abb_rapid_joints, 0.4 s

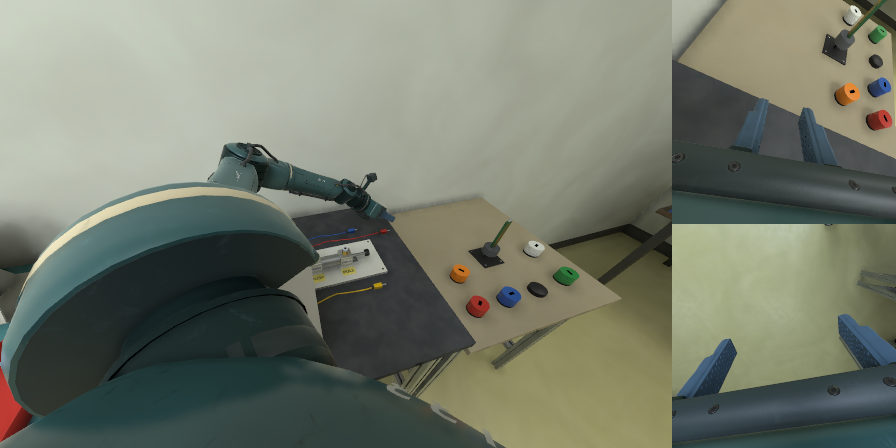R joints 108 -5 78 109 68 96 73, 275 -511 358, 0 0 -100, 0 100 0, 110. L joints 69 71 -100 73 -32 15 -52, 577 470 100, 75 -25 -61, -18 -97 18, 34. Torso joints 491. Base. Head 55 41. Camera 78 70 588, 44 62 -65, 82 -57 0
T_ROB_R: MoveAbsJ [108.2,-5.1,78.3,109.0,68.4,96.1,73.0], vmax, fine, tool0;
T_ROB_R: g_MoveTo 110.0;
T_ROB_L: MoveAbsJ [68.8,70.7,-99.7,73.4,-32.3,14.9,-51.6], vmax, fine, tool0;
T_ROB_L: g_MoveTo 34.2;
Set_torso [491.0];
Set_base [0.0,0.0,0.0];
Set_head [55.0,40.6];

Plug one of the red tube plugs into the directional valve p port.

T_ROB_L: MoveAbsJ [66.9,72.1,-100.8,71.0,-38.2,20.7,-60.3], vmax, fine, tool0;
